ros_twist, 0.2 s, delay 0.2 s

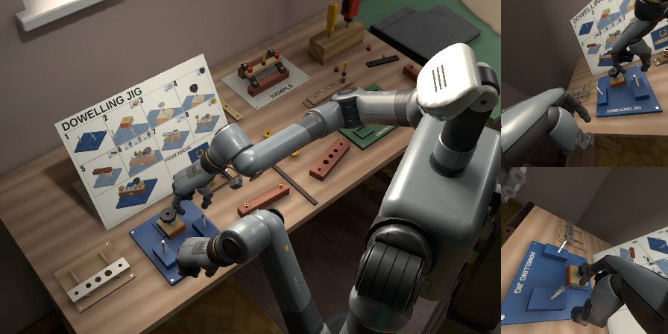R 571 74 68, 0 0 -100, 78 62 0, 26, tips 17 16 124, 26 73 125, 6 44 75, -13 40 66. L 440 246 127, 0 0 -100, -99 -15 0, 9, tips 17 -29 123, 25 -64 125, 6 -44 75, -13 -41 66. Base. Camera 54 770 1226, 29 -58 -76, -89 -46 1

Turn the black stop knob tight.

right_twist: {linear: {x: 0.095, y: 0.045, z: 0.000}, angular: {x: 0.00, y: 0.00, z: 0.00}}
right_gripper: {position: 0.027}
right_thumb: {thumb_x: 0.000, thumb_y: 0.000, thumb_z: 0.000}
right_index: {index_x: -0.001, index_y: 0.005, index_z: -0.001}
right_middle: {middle_x: 0.000, middle_y: 0.000, middle_z: 0.000}
right_ring: {ring_x: 0.000, ring_y: 0.000, ring_z: 0.000}
left_twist: {linear: {x: 0.000, y: 0.002, z: 0.000}, angular: {x: 0.00, y: 0.00, z: 0.00}}
left_gripper: {position: 0.009}
left_thumb: {thumb_x: 0.000, thumb_y: 0.000, thumb_z: 0.000}
left_index: {index_x: 0.000, index_y: 0.000, index_z: 0.000}
left_middle: {middle_x: 0.000, middle_y: 0.000, middle_z: 0.000}
left_ring: {ring_x: 0.000, ring_y: 0.000, ring_z: 0.000}
cmd_vel: {linear: {x: 0.001, y: 0.000}, angular: {z: 0.01}}
